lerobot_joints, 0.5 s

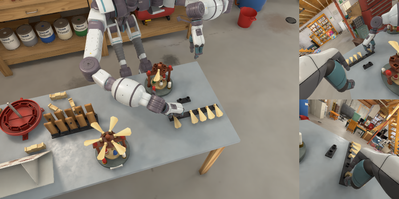R joints 116 30 -84 68 111 -59 -43, 890 -41 45, -4 7 -100, 28 96 5, 11, tips 21 36 154, 23 81 155, 8 54 93. L joints 118 59 -60 127 69 -90 56, 658 197 273, 5 -2 -100, -99 13 -5, 22, tips 21 -28 153, 22 -87 155, 9 -54 93. Torso joints 324. Base. Camera 1475 -479 1299, -50 23 -83, 42 91 0
{"right_j1.pos": 115.9, "right_j2.pos": 29.9, "right_j3.pos": -84.1, "right_j4.pos": 68.5, "right_j5.pos": 111.5, "right_j6.pos": -59.4, "right_j7.pos": -42.7, "right_grip.pos": 10, "right_thumb_x.pos": 20.9, "right_thumb_y.pos": 35.6, "right_thumb_z.pos": 153.6, "right_index_x.pos": 23.3, "right_index_y.pos": 80.6, "right_index_z.pos": 154.7, "right_middle_x.pos": 8.4, "right_middle_y.pos": 54.0, "right_middle_z.pos": 92.9, "left_j1.pos": 117.9, "left_j2.pos": 59.4, "left_j3.pos": -59.6, "left_j4.pos": 127.5, "left_j5.pos": 69.0, "left_j6.pos": -89.9, "left_j7.pos": 56.0, "left_grip.pos": 19, "left_thumb_x.pos": 21.3, "left_thumb_y.pos": -28.2, "left_thumb_z.pos": 152.9, "left_index_x.pos": 22.2, "left_index_y.pos": -87.4, "left_index_z.pos": 154.9, "left_middle_x.pos": 9.0, "left_middle_y.pos": -54.4, "left_middle_z.pos": 92.5, "t1.pos": 324.3, "forward.pos": 0.0, "left.pos": 0.0, "turn_left.pos": 0.0}

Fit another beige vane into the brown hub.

{"right_j1.pos": 115.8, "right_j2.pos": 29.8, "right_j3.pos": -84.1, "right_j4.pos": 68.4, "right_j5.pos": 111.4, "right_j6.pos": -59.4, "right_j7.pos": -42.8, "right_grip.pos": 0, "right_thumb_x.pos": 21.0, "right_thumb_y.pos": 44.9, "right_thumb_z.pos": 153.6, "right_index_x.pos": 23.5, "right_index_y.pos": 72.1, "right_index_z.pos": 154.9, "right_middle_x.pos": 8.9, "right_middle_y.pos": 54.6, "right_middle_z.pos": 92.3, "left_j1.pos": 117.9, "left_j2.pos": 59.4, "left_j3.pos": -59.6, "left_j4.pos": 127.4, "left_j5.pos": 69.0, "left_j6.pos": -89.9, "left_j7.pos": 56.0, "left_grip.pos": 19, "left_thumb_x.pos": 21.3, "left_thumb_y.pos": -28.2, "left_thumb_z.pos": 153.0, "left_index_x.pos": 22.3, "left_index_y.pos": -87.6, "left_index_z.pos": 154.3, "left_middle_x.pos": 8.9, "left_middle_y.pos": -54.4, "left_middle_z.pos": 92.2, "t1.pos": 324.3, "forward.pos": 0.0, "left.pos": 0.0, "turn_left.pos": 0.0}
